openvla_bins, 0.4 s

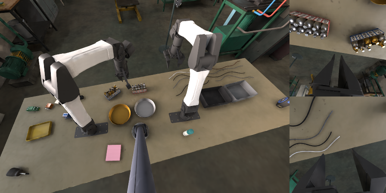R 208 -217 704, -1 51 86, -99 13 -9, 75. L -138 -108 642, -13 22 97, -96 20 -18, 16. Camera 627, 0 -48 -88

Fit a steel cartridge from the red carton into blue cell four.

128 128 128 128 128 128 255 156 136 130 137 125 127 54
